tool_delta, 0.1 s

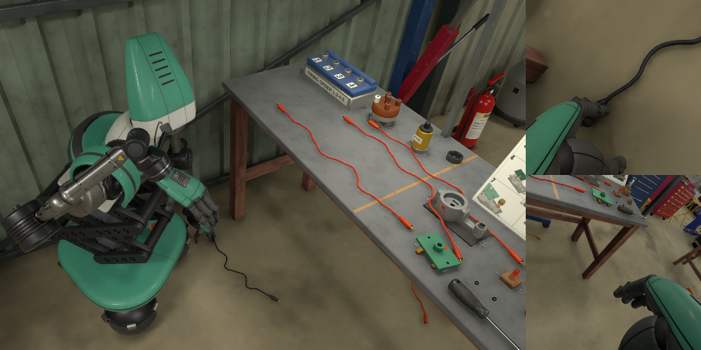R -128 784 721, 0 100 0, 97 0 -25, 96, tips 15 -12 123, 21 106 124, 4 106 125, -13 107 122, -28 104 102. L -229 1739 1403, -36 92 -15, -80 -38 -46, 76, tips 15 -40 124, 23 -117 119, 2 -144 110, -13 -118 118, -27 -83 109. Base. Camera 1774, 4 67 74, 100 -5 0

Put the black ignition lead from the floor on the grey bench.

R500500500 L500499499500500500498t500500500i500496498m499508506r496493496l500500501
